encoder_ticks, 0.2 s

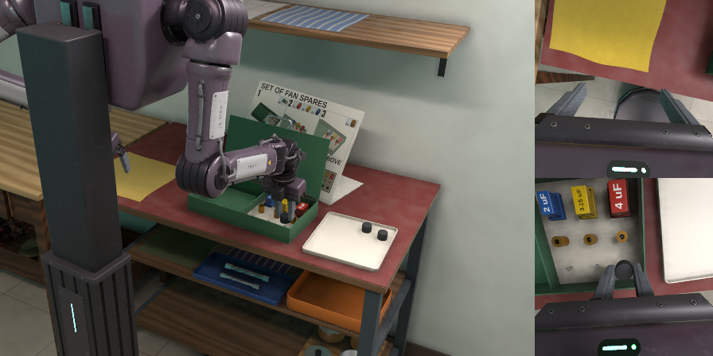R joints -16 3 -1 95 -7 -69 6, 392 -221 850, 17 1 -98, 3 -100 0, 27. L joints -55 37 -5 125 0 -49 49, 244 287 917, 35 8 -93, 22 -98 0, 110. Torso joints 938. Base. Camera -855 -900 1702, 76 45 -46, 52 -85 3
1866,2077,2038,3127,1974,1267,2120,27,1419,2474,1993,3469,2046,1495,2611,110,938,0,0,2048

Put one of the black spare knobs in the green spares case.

1871,2080,2033,3102,1977,1288,2120,0,1419,2474,1993,3469,2046,1495,2611,110,938,0,0,2048
